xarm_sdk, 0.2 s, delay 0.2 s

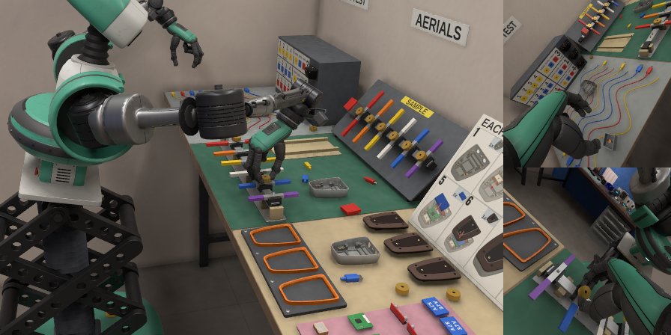R 466 -222 74, -1 0 -100, -99 -17 1, 19, tips 15 31 124, 24 64 125, 7 65 125, -10 40 65, -21 39 58. L 399 500 173, 0 1 -100, -90 43 0, 50, tips 15 -14 125, 24 -79 125, 7 -80 125, -10 -40 66, -21 -39 59. Base. Camera 64 -1384 670, 27 86 -42, 96 -28 4
right.set_servo_cartesian([466.4, -221.5, 73.6, 179.7, 0.1, -80.3])
right.set_gripper_position(169)
right.move_thumb(14.5, 30.6, 123.6)
right.move_index(23.6, 64.3, 124.7)
right.move_middle(6.6, 65.1, 124.7)
right.move_ring(-9.8, 40.3, 64.6)
right.move_little(-21.2, 38.8, 58.5)
left.set_servo_cartesian([399.0, 499.9, 173.5, 179.8, 0.3, -115.4])
left.set_gripper_position(445)
left.move_thumb(15.1, -14.3, 124.6)
left.move_index(23.6, -79.3, 125.2)
left.move_middle(6.5, -79.7, 125.4)
left.move_ring(-9.6, -40.3, 65.8)
left.move_little(-21.5, -38.9, 59.5)
base.move(0.0, 0.0, 0.0)

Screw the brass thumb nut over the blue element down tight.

right.set_servo_cartesian([465.3, -222.4, 74.2, 179.8, 0.4, -125.8])
right.set_gripper_position(25)
right.move_thumb(16.6, 43.9, 119.9)
right.move_index(22.7, 58.3, 123.2)
right.move_middle(5.5, 57.0, 121.7)
right.move_ring(-9.7, 40.2, 60.5)
right.move_little(-20.3, 39.4, 54.7)
left.set_servo_cartesian([398.9, 499.7, 173.6, 179.8, 0.3, -115.4])
left.set_gripper_position(442)
left.move_thumb(15.1, -13.8, 124.6)
left.move_middle(6.6, -79.7, 125.4)
left.move_ring(-9.7, -40.2, 65.7)
left.move_little(-21.3, -38.9, 59.5)
base.move(0.0, -0.1, 0.0)
